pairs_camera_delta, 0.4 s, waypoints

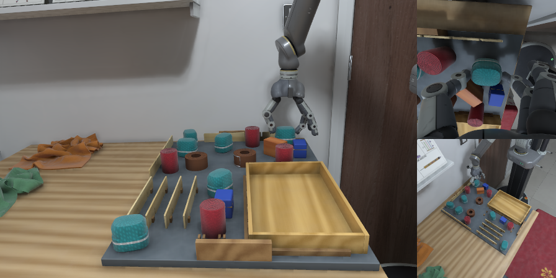R 275 -40 1129, 2 95 31, 100 1 -9, 64, tips 0 -45 176, 30 95 176, 0 42 178, -30 95 176. Camera 423, -6 -95 -31

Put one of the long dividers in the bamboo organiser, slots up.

position x=+1 y=+10 z=+5 rotation rx=-0.7 ry=-0.4 rz=-0.3 grip=-15 thumb thumb_x=+0 thumb_y=+15 thumb_z=-3 index index_x=+0 index_y=-1 index_z=+0 middle middle_x=+0 middle_y=-22 middle_z=-5 ring ring_x=+0 ring_y=-1 ring_z=+0
